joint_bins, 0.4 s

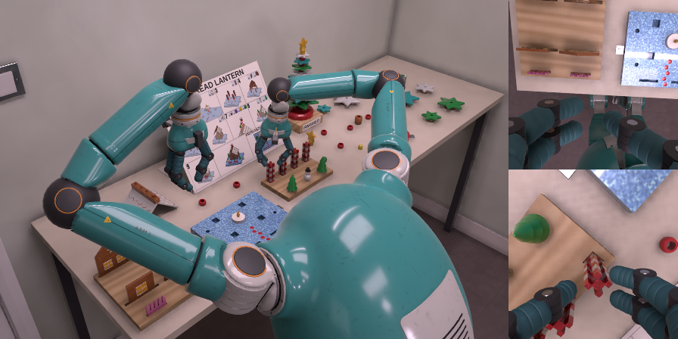R joints 122 87 -81 114 104 -84 10, 487 -257 92, 5 5 -100, 71 70 7, 27, tips 0 -23 145, 12 22 147, -12 22 147. L joints 139 69 -50 115 -48 115 3, 342 147 306, 0 0 -100, 0 -100 0, 17, tips 0 17 145, 12 -17 147, -12 -17 147. Torso joints 330. Base. Camera -364 642 937, 59 -57 -58, -69 -72 0

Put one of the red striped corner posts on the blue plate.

123 128 127 130 124 133 129 53 128 129 128 128 126 128 128 126 128 128 128 128 128 128 128 128 34 128 128 128 128 128 128 128 128 128 128 128 128 128
